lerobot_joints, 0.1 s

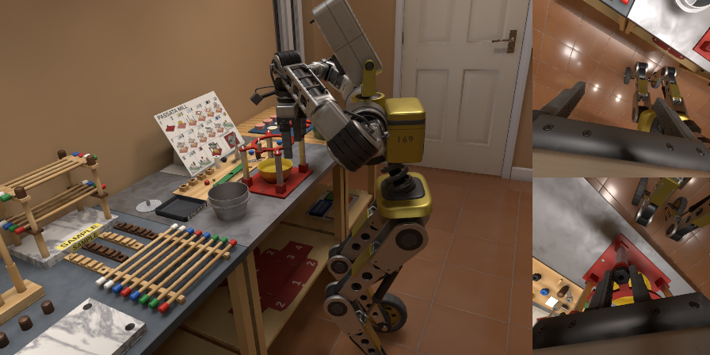R joints 111 63 -90 137 -70 96 -141, 286 -208 188, 0 0 -100, -58 81 0, 26. L joints 164 74 -117 125 134 -115 52, 239 299 326, 0 0 -100, -8 -100 0, 110. Torso joints 352. Base. Camera 81 1287 709, 21 -88 -43, -98 -19 -10
{"right_j1.pos": 110.9, "right_j2.pos": 63.1, "right_j3.pos": -89.7, "right_j4.pos": 136.7, "right_j5.pos": -69.7, "right_j6.pos": 96.1, "right_j7.pos": -140.8, "right_grip.pos": 24, "left_j1.pos": 164.3, "left_j2.pos": 73.7, "left_j3.pos": -116.8, "left_j4.pos": 124.7, "left_j5.pos": 133.5, "left_j6.pos": -115.1, "left_j7.pos": 51.8, "left_grip.pos": 100, "t1.pos": 351.9, "forward.pos": 0.0, "left.pos": 0.0, "turn_left.pos": 0.0}

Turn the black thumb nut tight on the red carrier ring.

{"right_j1.pos": 113.1, "right_j2.pos": 63.0, "right_j3.pos": -92.0, "right_j4.pos": 136.6, "right_j5.pos": -69.2, "right_j6.pos": 95.2, "right_j7.pos": -118.2, "right_grip.pos": 11, "left_j1.pos": 164.3, "left_j2.pos": 73.6, "left_j3.pos": -116.8, "left_j4.pos": 124.6, "left_j5.pos": 133.6, "left_j6.pos": -115.2, "left_j7.pos": 51.8, "left_grip.pos": 100, "t1.pos": 351.4, "forward.pos": 0.0, "left.pos": 0.0, "turn_left.pos": 0.0}
